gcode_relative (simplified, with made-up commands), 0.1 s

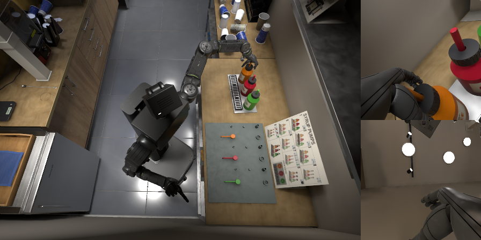R 353 -243 372, 80 -18 57, -57 3 82, 81, tips 13 -10 103, 18 89 104, 3 90 105, -11 90 102, -24 88 86. L 233 776 169, -3 -1 -100, -89 -46 3, 75, tips 13 6 105, 20 -84 105, 5 -80 106, -8 -34 55, -17 -32 50. Base. Camera 381 -273 1275, -25 33 -91, 81 58 -1

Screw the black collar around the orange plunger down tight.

T1 G91 G1 X-0.6 Y-0.4 Z0.1
T2 G91 G1 X0.4 Y-0.8 Z0.9 A-0.2 B-0.3 C9.6 S77.4
